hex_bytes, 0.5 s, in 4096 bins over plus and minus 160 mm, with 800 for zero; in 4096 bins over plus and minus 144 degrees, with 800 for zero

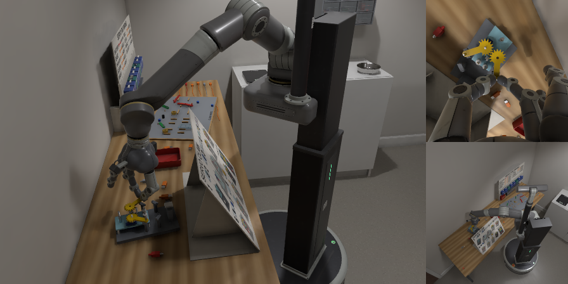R -242 656 853, -10 99 2, -79 -9 60, 1, tips 0 -14 176, 30 102 173, 0 10 178, -30 102 172. Base. Camera 1611, -2 50 87, 100 4 0

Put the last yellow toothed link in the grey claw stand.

7E080085280B81D80AFFE800800800800800800800800800800800800800800800
